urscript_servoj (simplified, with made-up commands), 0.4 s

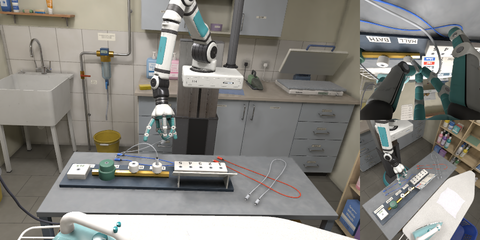R joints 39 34 132 -77 -26 -1, 472 -193 153, 50 14 -85, 61 65 46, 1, tips 0 -6 143, 89 -29 145, 8 5 145, -7 6 145, -89 -29 145. Torso joints 892. Base. Camera 1527 -186 706, -91 5 -40, 3 100 6
servoj([0.6756, 0.5984, 2.3031, -1.3479, -0.4498, -0.0226])
rq_move(254)
set_thumb([0.000, -0.006, 0.143])
set_index([0.089, -0.029, 0.145])
set_middle([0.008, 0.005, 0.145])
set_ring([-0.007, 0.006, 0.145])
set_little([-0.089, -0.029, 0.145])
set_torso([0.892])
set_base([0.000, 0.000, 0.0000])

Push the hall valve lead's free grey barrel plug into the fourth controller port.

servoj([0.6521, 0.6526, 2.3562, -1.1059, -0.6108, -0.0134])
rq_move(255)
set_thumb([0.000, -0.004, 0.142])
set_middle([0.003, 0.004, 0.142])
set_ring([-0.002, 0.004, 0.143])
set_little([-0.089, -0.029, 0.146])
